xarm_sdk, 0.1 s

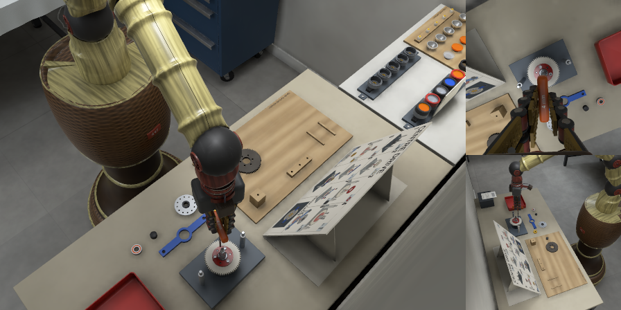R 661 -219 214, 1 -1 -100, -51 -86 0, 15. Base. Camera 908 -507 1039, -34 45 -83, 79 61 1
arm.set_servo_cartesian([661.5, -219.3, 214.3, 179.9, -0.4, -30.9])
arm.set_gripper_position(95)
base.move(0.0, 0.0, 0.0)

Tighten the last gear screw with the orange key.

arm.set_servo_cartesian([657.9, -233.3, 214.8, 179.9, -0.4, -30.4])
arm.set_gripper_position(1)
